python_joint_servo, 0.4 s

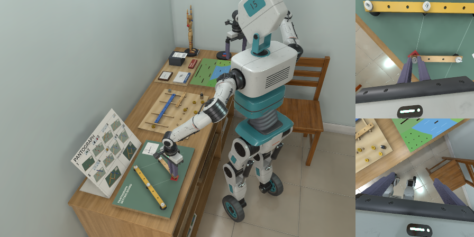R joints 109 37 -89 105 -72 98 -111, 417 -143 331, 0 0 -100, 0 -100 0, 128. L joints 68 136 -116 103 -81 47 60, 6 629 65, 0 0 -100, 98 18 0, 18. Torso joints 390. Base. Camera -918 1071 1344, 66 -36 -66, -53 -84 -8
right.servo_j([1.905, 0.651, -1.546, 1.831, -1.253, 1.718, -1.935])
right.gripper.move(0.128)
left.servo_j([1.187, 2.377, -2.021, 1.799, -1.414, 0.821, 1.043])
left.gripper.move(0.018)
torso.move(0.390)
base.move(0.000, 0.000, 0.000)

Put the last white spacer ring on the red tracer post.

left.servo_j([1.199, 2.357, -2.052, 1.785, -1.421, 0.797, 1.048])
left.gripper.move(0.012)
